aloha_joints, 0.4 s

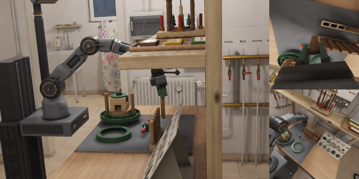R joints -5 40 71 3 59 -18, 646 60 212, 17 6 -98, 37 -93 0, 30. Torso joints 585. Base. Camera 874 -1728 657, -20 95 -22, 98 19 -6
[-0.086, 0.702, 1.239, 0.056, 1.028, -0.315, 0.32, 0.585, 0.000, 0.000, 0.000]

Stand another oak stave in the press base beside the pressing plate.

[-0.097, 0.387, 1.716, 0.108, 0.882, -0.542, 0.21, 0.585, 0.000, 0.000, 0.000]
